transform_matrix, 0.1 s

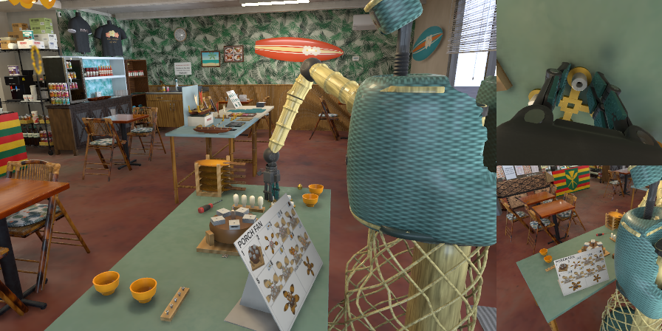R 565 -557 788, -1 1 -100, -49 -87 -1, 42. Base. Camera 247 1259 1491, 23 -93 -27, -97 -23 -2
matrix: 0.872 -0.490 -0.012 0.565 -0.490 -0.872 0.014 -0.557 -0.018 -0.006 -1.000 0.788; gripper: 0.042
base: 0.000 0.000 0.000

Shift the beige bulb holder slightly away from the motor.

matrix: 0.874 -0.486 -0.013 0.565 -0.486 -0.874 0.015 -0.557 -0.018 -0.007 -1.000 0.803
